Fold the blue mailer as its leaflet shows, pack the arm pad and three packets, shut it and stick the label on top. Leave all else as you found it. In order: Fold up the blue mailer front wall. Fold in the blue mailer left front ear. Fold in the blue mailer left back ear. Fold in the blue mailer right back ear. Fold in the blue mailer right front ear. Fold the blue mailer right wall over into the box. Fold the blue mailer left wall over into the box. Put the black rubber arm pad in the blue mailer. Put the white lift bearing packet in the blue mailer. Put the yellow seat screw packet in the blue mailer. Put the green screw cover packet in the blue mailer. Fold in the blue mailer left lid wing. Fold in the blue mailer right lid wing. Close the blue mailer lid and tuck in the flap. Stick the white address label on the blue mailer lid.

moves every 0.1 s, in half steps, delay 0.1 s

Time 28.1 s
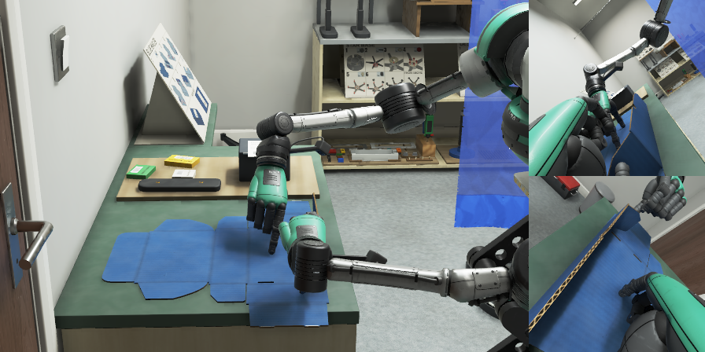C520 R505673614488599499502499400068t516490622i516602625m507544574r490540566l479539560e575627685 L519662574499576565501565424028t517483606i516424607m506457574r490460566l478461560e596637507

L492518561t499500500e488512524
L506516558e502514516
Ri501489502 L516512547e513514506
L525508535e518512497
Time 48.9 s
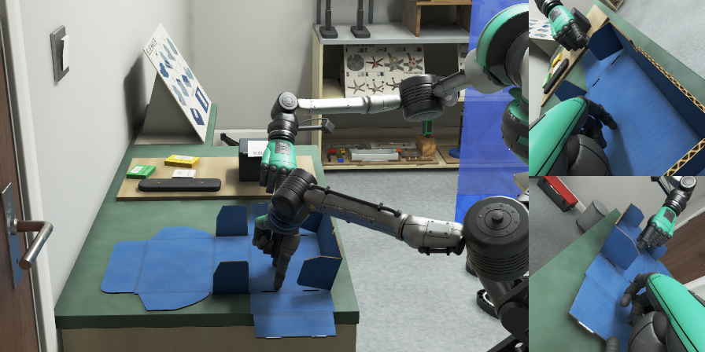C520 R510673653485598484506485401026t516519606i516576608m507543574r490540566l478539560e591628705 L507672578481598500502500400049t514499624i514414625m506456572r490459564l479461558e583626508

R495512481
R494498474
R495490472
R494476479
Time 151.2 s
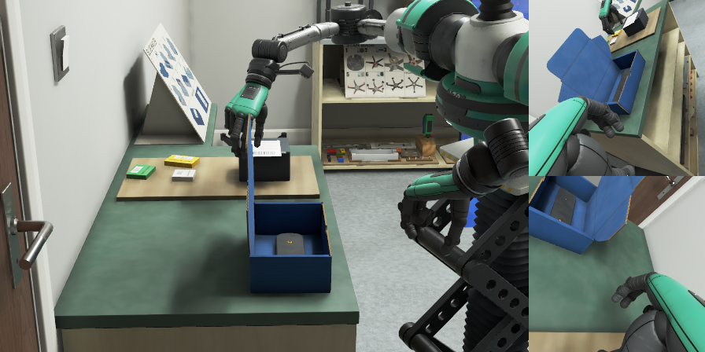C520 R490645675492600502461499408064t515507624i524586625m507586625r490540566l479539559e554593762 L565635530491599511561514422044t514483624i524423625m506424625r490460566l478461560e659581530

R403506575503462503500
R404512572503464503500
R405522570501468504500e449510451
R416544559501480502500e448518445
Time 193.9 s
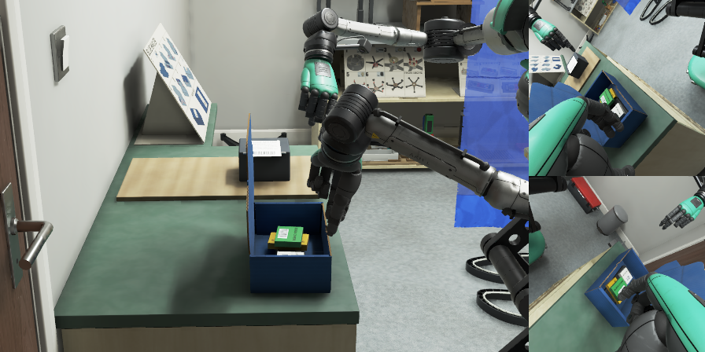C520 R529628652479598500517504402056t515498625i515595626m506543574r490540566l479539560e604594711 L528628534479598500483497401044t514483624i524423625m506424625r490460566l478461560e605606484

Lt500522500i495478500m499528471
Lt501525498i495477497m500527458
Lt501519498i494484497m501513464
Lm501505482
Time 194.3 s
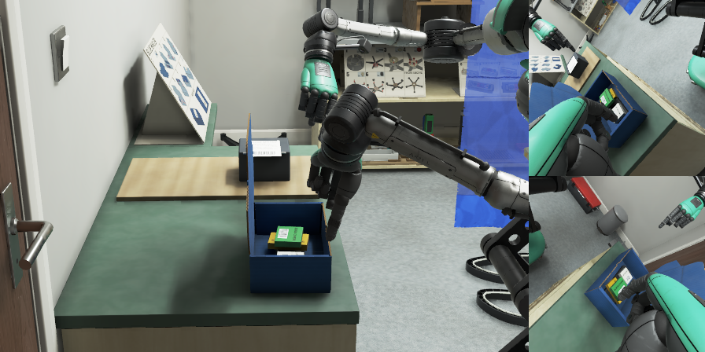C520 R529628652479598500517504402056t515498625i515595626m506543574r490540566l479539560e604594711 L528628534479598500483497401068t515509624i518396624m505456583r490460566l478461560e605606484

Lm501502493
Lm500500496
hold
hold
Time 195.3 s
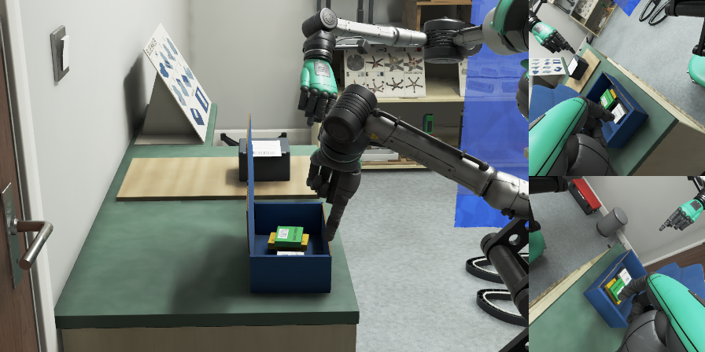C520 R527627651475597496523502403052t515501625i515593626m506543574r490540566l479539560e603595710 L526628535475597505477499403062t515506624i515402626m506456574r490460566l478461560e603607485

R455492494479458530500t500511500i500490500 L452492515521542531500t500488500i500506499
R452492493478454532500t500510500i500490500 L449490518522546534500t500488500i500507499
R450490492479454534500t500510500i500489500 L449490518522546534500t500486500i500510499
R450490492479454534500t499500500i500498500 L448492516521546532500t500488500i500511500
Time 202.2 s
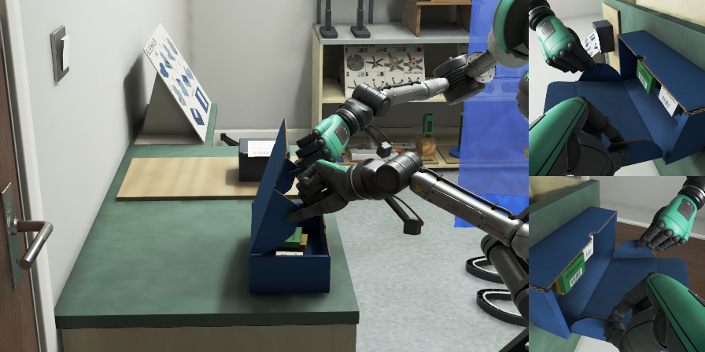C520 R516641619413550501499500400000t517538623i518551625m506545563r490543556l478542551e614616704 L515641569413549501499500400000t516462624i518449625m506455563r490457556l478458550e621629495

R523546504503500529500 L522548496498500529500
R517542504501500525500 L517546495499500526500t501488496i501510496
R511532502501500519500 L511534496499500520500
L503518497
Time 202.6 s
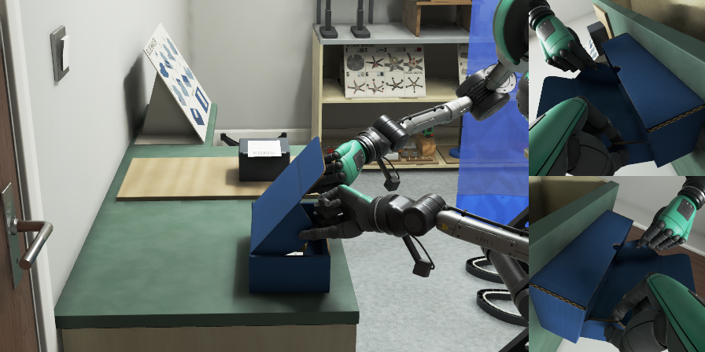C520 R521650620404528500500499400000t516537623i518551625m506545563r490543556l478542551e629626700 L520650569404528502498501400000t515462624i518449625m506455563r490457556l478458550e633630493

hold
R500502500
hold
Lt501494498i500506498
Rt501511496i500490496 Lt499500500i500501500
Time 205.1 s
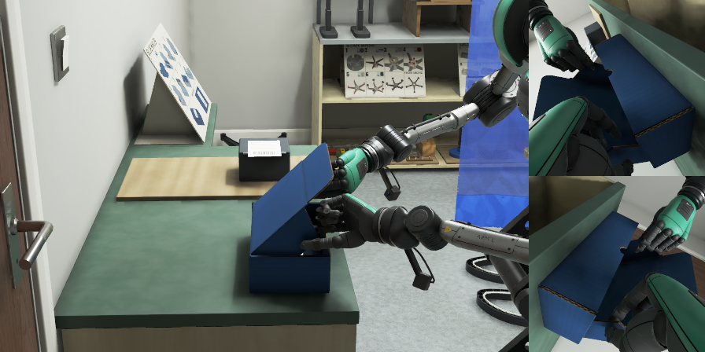C520 R521651620403526501499500400000t515538623i517551625m506545563r490543556l478542551e630627699 L520651568403526501499500400018t515476624i515431625m507457574r490459566l479461560e627622487

Rt503511496 Le482480488
Le480476486
Le477474485
L506498500e482472486
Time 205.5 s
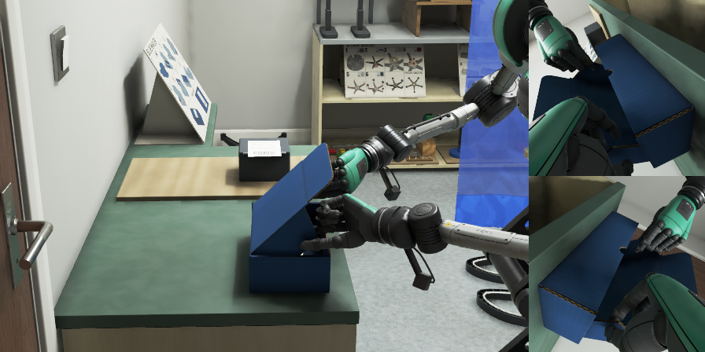C520 R521651620403526501499500400000t516538623i517551625m506545563r490543556l478542551e630627699 L520652568403526501499500400018t515476624i515431625m507457574r490459566l479461560e623618484

L534490500e505474481
L560480500506498498500
L572470504524494491500
L568462510545490482500
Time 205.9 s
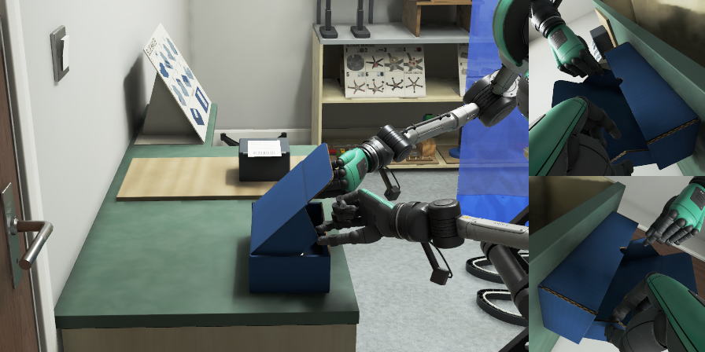C520 R521651620403526500499500400000t516538623i517551625m506545563r490543556l478542551e630626699 L531648569404529501501508400018t515476624i515431625m507457574r490459566l479461560e628613479

L550462513556486478500
L533462513561484474500
L524462512564484473500
L519462516565482474500e562548544
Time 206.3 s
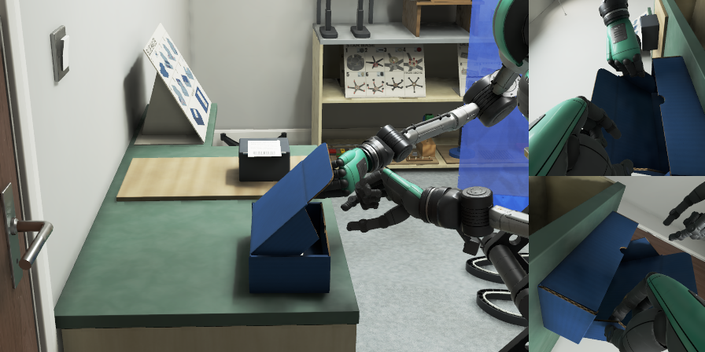C520 R521651620403526500499500400000t516538623i517551625m506545563r490543556l478542551e630626699 L540641571410543507514544411018t515476624i515431625m507457574r490459566l479461560e639617481

L508460527563482475500e542552552
L496458538563482475500e521556560
L490456545565482474500e510558569
L489456547563482475500
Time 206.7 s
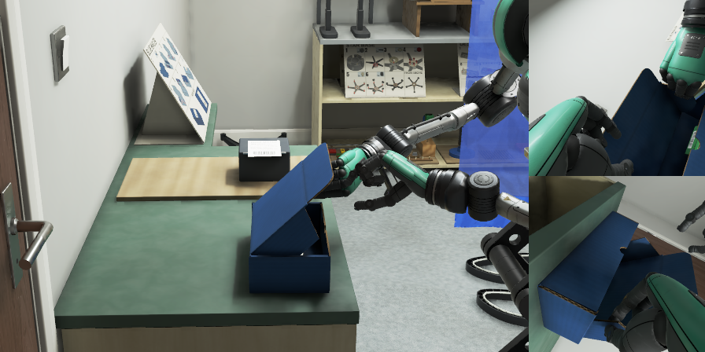C520 R521651620403526501499500400000t516538623i517551625m506545563r490543556l478542551e630626699 L541631579418554521539578451018t515476624i515431625m507457574r490459566l479461560e648631496

L489456547563484475500
L486460546561484476500
L473480547550488480500
L461500543535492486500
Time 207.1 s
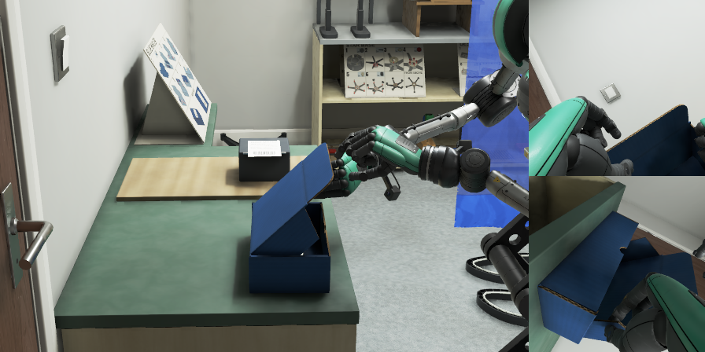C520 R521651620403526501499500400000t516538623i517551625m506545563r490543556l478542551e630626699 L537623590425554537556583492018t515476624i515431625m507457574r490459566l479461560e648642517

L461514532517494493500
L469518521504498499500
L482512509
hold
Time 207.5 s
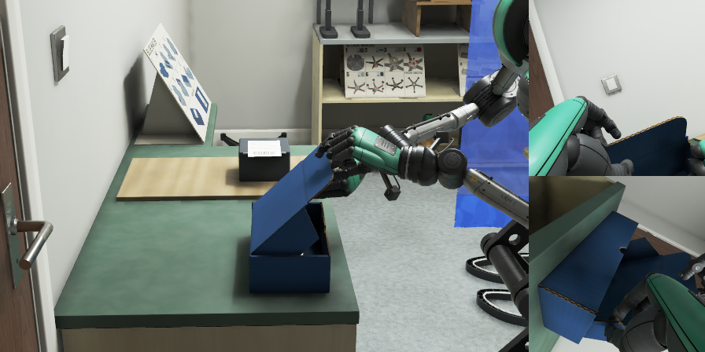C520 R521651620403526501499500400000t516538623i517551625m506545563r490543556l478542551e630627699 L530626596426554540558581500018t515476624i515431625m507457574r490459566l479461560e645645526

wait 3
Ri502490496 Lt500501500
Rt501505498i501495498 Lt500496500i500504500
Rt500499500i500501500
Li500504500
Rt500499500i499502500 Lt500497500i500504500
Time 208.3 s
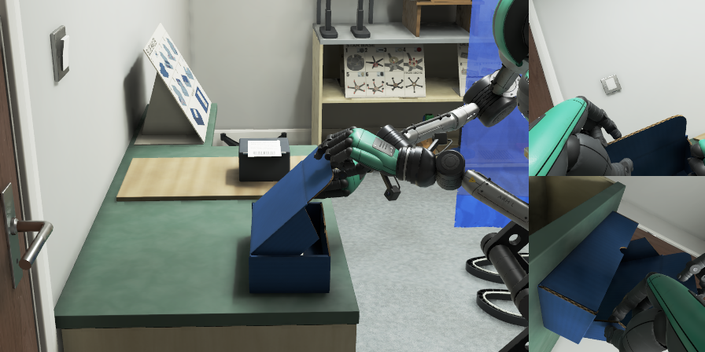C520 R521651620403526501499500400000t516537623i517551625m506545563r490543556l478542551e630626699 L530626596426554540558581499014t515474624i515433625m507457574r490459566l479461560e645645526

Rt500498500i499502500 Lt500497500i499500500
Rt500497500i499504500 Li500499500
Rt500489500i498513500m500500503r500499502l500499501 Lt499497501i500499500
Rt500482500i498518500m500498507r500498506l501498506 Lt499497501
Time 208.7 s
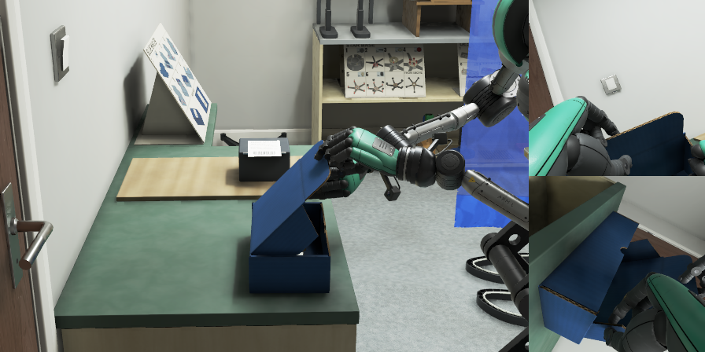C520 R521651620403526501499500400001t515534624i516554625m506545563r490543556l478542551e630626699 L530626596426554540558581499010t516470624i515433626m507457574r490459566l479461560e645645526

Rt500479500i499521500m500497506r500499505l500499504 Lt500496500
Rt500481501i500520501m500499506r500499503l500499503 Lt500494500
Rt500483501i500519501m500501504r500498503l501498503 Lt500494500
Rt500484500i500518500m500501505r500498504l501498503
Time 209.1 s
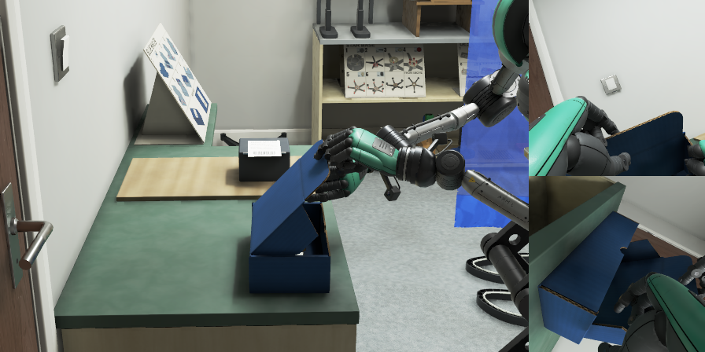C520 R521651620403526501499500400036t515510624i515580625m506543570r490541561l478540555e630627699 L530626596426554540558581499006t515465625i515433626m507456574r490459566l479461560e645645526

Rt500491500m500500503 Lt500495500
Rt500497500l500500501 Lt500495500
Rr500501501l500501501 Lt500498499i500503499
Rr500501501 Lt501490495i502513496m500500498r500500499l500499498
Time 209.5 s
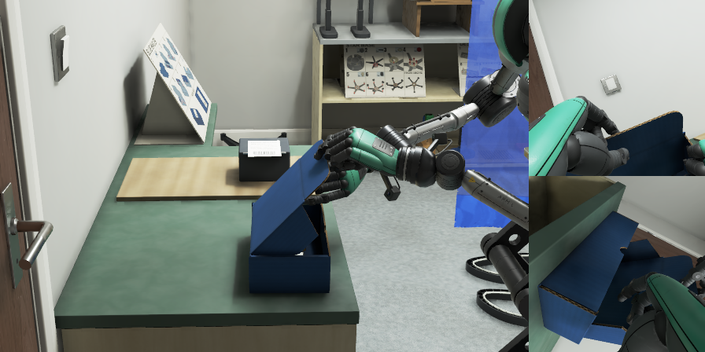C520 R521651620403526501499500400055t515499624i515594625m506544574r490539565l479538558e630627699 L530626596426554540558581499001t515460625i515433626m507456574r490459566l479461560e645645526

Rr500501501l500501501 Lt503478489i504526491m500500497r500500497l500500497
Lt505467481i507535483m500500497l501500497
Lt504471482i506531483m500500497r500500497l501500497
Li506530484m500500497r500500497
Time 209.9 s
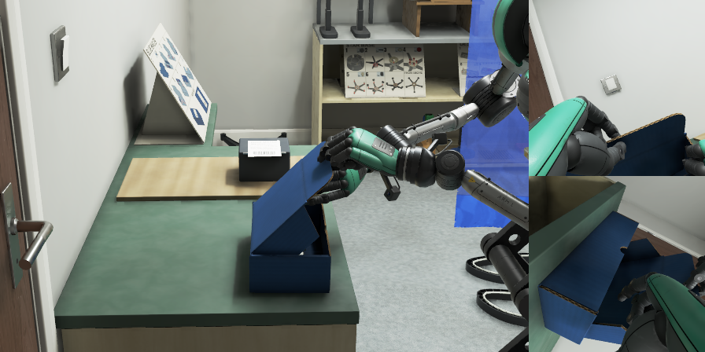C520 R521651620403526501499500400054t515500625i515594625m506544574r490540566l478539559e630627699 L530626596426554540558581499000t516453621i516441624m507456572r490460564l479461557e645645526

R520494501 Lm500500497l500500498
R552484501 Li506531483m500500497r500500497l500500498
R553474520499498486500 Lt504473483m500500497l500500498
R526466550495492465500e470394587
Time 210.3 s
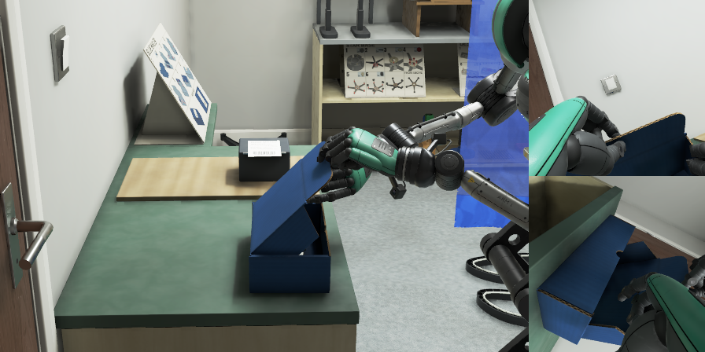C520 R528649621404528500500499400054t515500625i515594625m506544574r490540566l478539559e635623704 L530626596426554540558581500000t516452621i516441624m507456568r490460560l479461554e645645526

R504466565493488454500e437344598 Lm500500497r500499497l500499498
R493476559495492459500e443358568
R485482549497496469500e460398535
R484486541497498475500e475432518 Lm500499498r499499499l500499499
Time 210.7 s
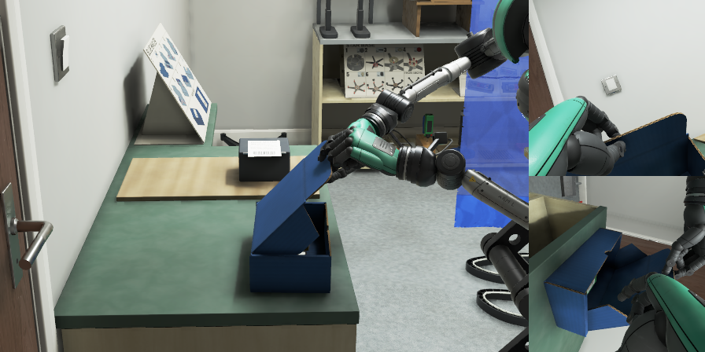C520 R530644632416554493506496400054t515500625i515594625m506544574r490540566l478539559e624595718 L530626596425553540558581500000t516451621i516441624m507456565r490459557l479460552e645645526

R485484538497498475500
R486486536497496475500
R475482529495494472500 Lr500499499l500499499
R436470517497492458500
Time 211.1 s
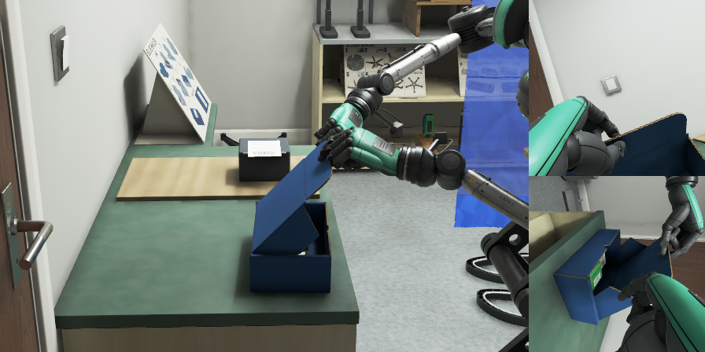C520 R527642640428568490508493401054t515500625i515594625m506544574r490540566l478539559e621589719 L530626596425553540558581500000t516452621i516441624m507455563r490458557l478459551e645645526

R397458501499488449500
R386458478496486450500
R394468455493484460500
R421490426480478478500
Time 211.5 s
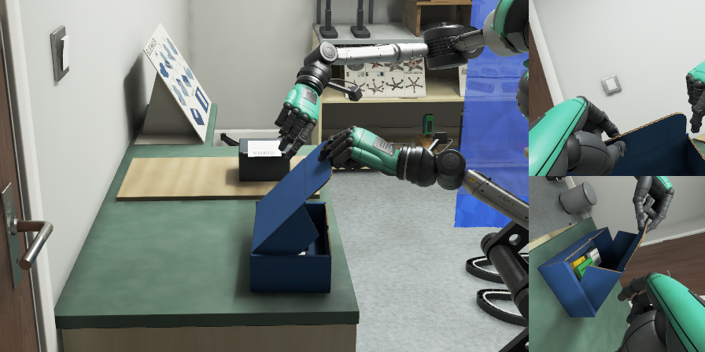C520 R507635638456588481514486402054t515500625i515594625m506544574r490540566l478539559e593600701 L530626596425553540558581500000t516452621i516441624m507455563r490458556l478458551e645645526

R447512398464472497500
R461528389455472505500
R465532389455474507500
R472536384468478506500
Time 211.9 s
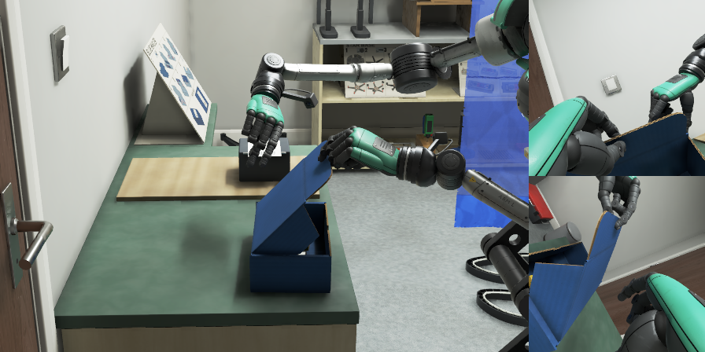C520 R497636618467583454531464412054t515500625i515594625m506544574r490540566l478539559e581606683 L530626596425554540558581500000t516452621i516441624m507455563r490458556l478458551e645645526

R484540382483484507500
R494528419493492505500 Le483496479
Le465492456
R498502501 L498500501e454486443
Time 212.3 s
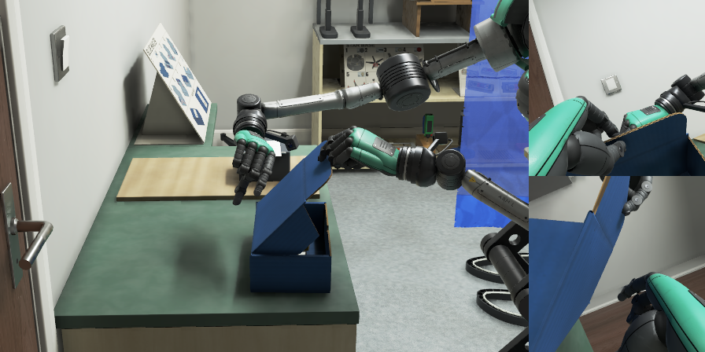C520 R494642594471572437544451424054t515500625i515594625m506544574r490540566l478539559e573606660 L530626596426554540558581500000t516452621i516441624m507455563r490458556l478458551e644645524

Le449480441
Le445476442
L497500499e441472443
Le438466447
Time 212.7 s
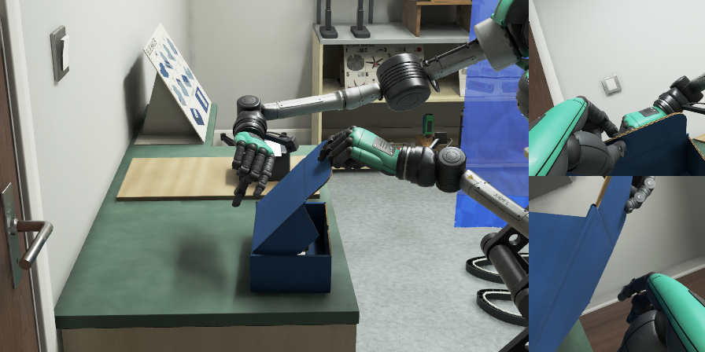C520 R494643594471572437543451424054t515500625i515594625m506544574r490540566l478539559e573606660 L530626596425554540558581500000t516452621i516441624m507455563r490458556l478458551e630639509

L498498501500500500500e439460453
Lt503474484r500499500e441458459
R504518483 L508508499501500504500e471472469
R511544461500498500500 L524522495502502510500
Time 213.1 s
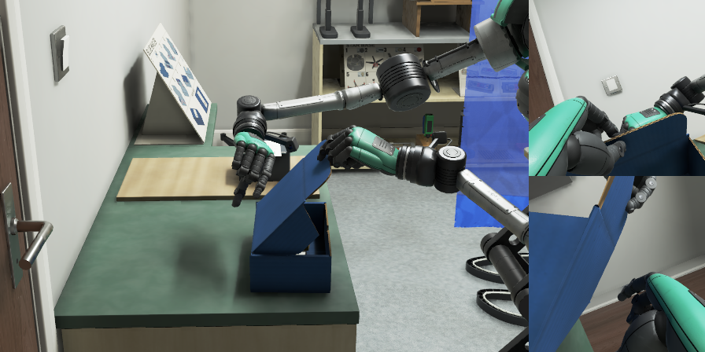C520 R493643594471572437543452424054t515500625i515594625m506544574r490540566l478539559e573606659 L530626596425553540558582500000t516452621i516441624m507455563r490457556l478458551e620631500

R513552463 L530534495502504516500
R512544482 L529542497502506523500
R512528497497504499500 L516542498503508531500
R511510502495508498500e520528535 L502540499504510537500e492498501
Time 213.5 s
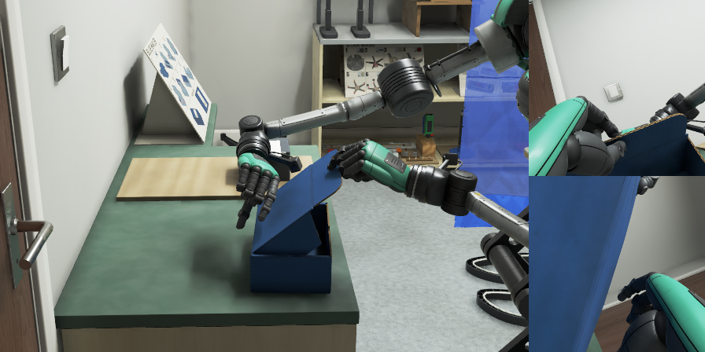C520 R496653588471572437544451424054t515500625i515594625m506544574r490540566l478539559e574609655 L536632595419540543545589500000t516452621i516441624m507455563r490457556l478458551e626632499

R510500503494508496500 L490536502504510537500
R510498503494508496500 L484530502502510532500
R508500499495506498500 L481528501501508525500e462496513
R506502498497502497500t507502500 L480524499501504519500t502475485i506533482e465498514
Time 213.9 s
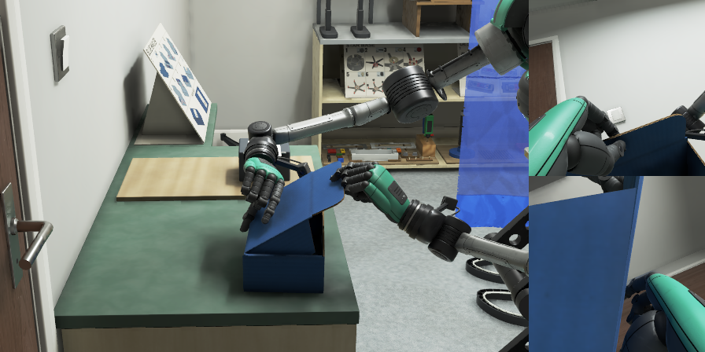C520 R498653589469570436538447424057t508497623i515594625m506544574r490540566l478539559e578614661 L535638595415517550520598500000t517451621i516440624m507455563r490457556l478458551e620631500

Rt511504501 L481518501500502511500e477502513
Rt515506502 L484514504t504473483i506532483
Rt517505502
Rt519506502
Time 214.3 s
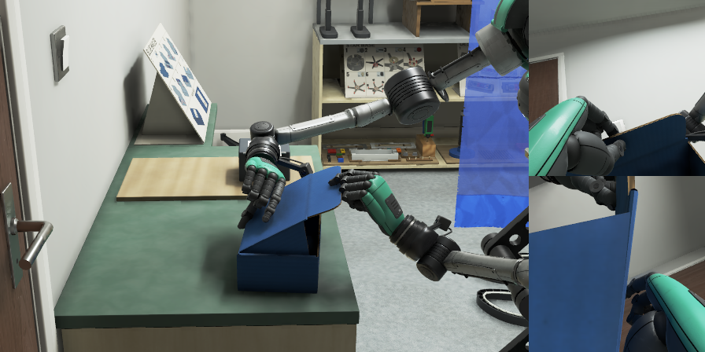C520 R498653589469570435538447424058t505496623i515594625m506544574r490540566l478539559e578613661 L534639595415509551511599501000t517450620i516440624m507455563r490457556l478458551e617631501

Rt521507502
Rt523507502
Rt524508502
R506506498499502492500t525509502
R508508499499502486500t526510501 L482508503
R508510499497502482500t527511501 L480510504
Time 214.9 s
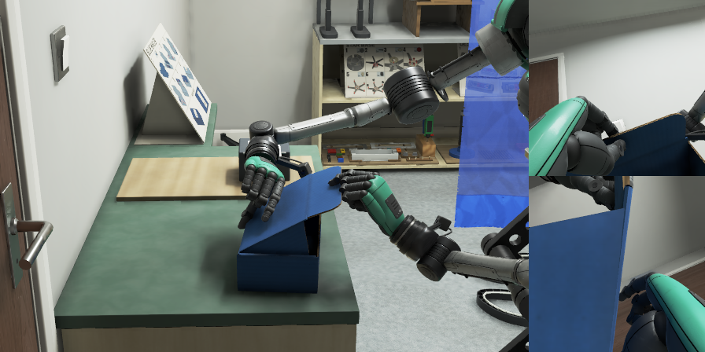C520 R498652589469570435538447424058t507496623i515594625m506544574r490540566l478539559e577613660 L534639595415509551511599501000t517450620i516440624m507455563r490457556l478458551e617631501

R509512496496502480500t529512501 L478510504
R509512496498504484500t529513501 L476512505499502496500
Rt531513501 L475512503
Rt532514501 L475514503
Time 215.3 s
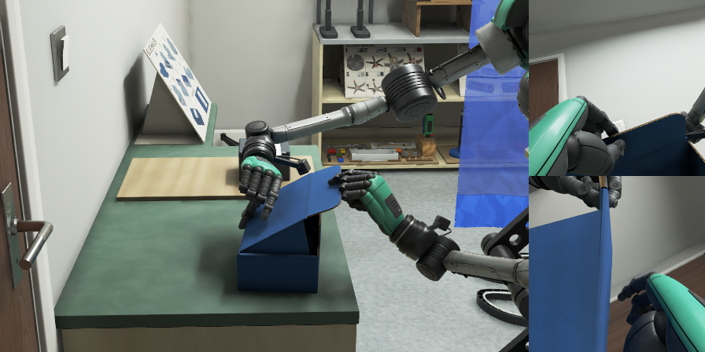C520 R498652589474571435535444425058t505496623i515594625m506544574r490540566l478539559e576611658 L534639595414509551511599501000t517450620i516440624m507455563r490457556l478458551e617631501

Rt532515501
Rt533516501
Rt533517501
Rt534518500
hold
Rt535519500
Rt535519500 L475516503501502502500
Rt535519500 L474518504501502513500
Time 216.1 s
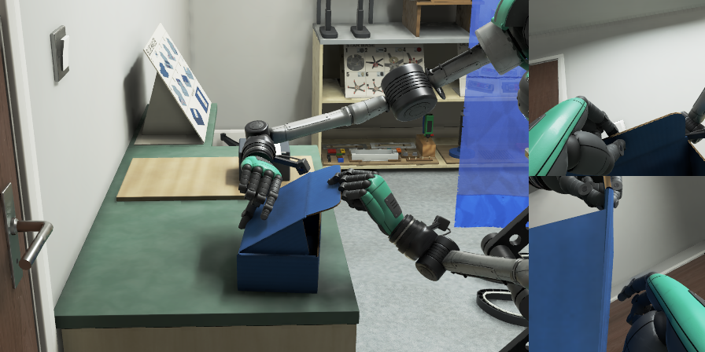C520 R498652589474571435535444425056t506498623i515594625m506544574r490540566l478539559e575611658 L534639595414507551508600501000t517450620i516440624m507455563r490457556l478458551e617632501

Rt535520500 L474518504501502519500
Rt535521500 L474518504502502521500
L474516506502502521500
L478514504501502519500
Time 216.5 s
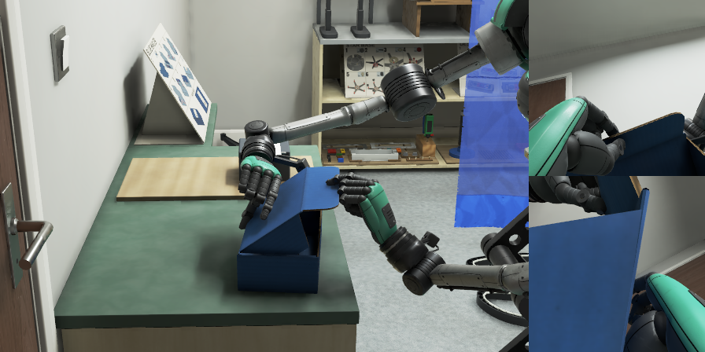C520 R498652589475571435535444425054t509500624i515594625m506544574r490540566l478539559e575611658 L532640595414492551492600502000t517449620i516438624m507455563r490457556l478458550e613633505

R511512496499504492500t527516498 L482510503501502514500
Rt517508498 L488508503499500509500
Rt515504498 L491508504499500503500
Rt514500499 L493506503t506471481i506532483
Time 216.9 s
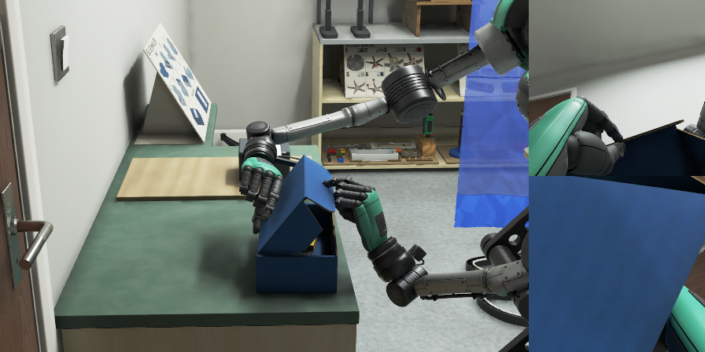C520 R498653589476572435533443425041t526512625i515594625m506544574r490540566l478539559e576612659 L531640595416482552480598503000t515452621i516439624m507455563r490457556l478458550e609633511

Rt512497499
Rt510495499
Rt509494499
Rt507493499
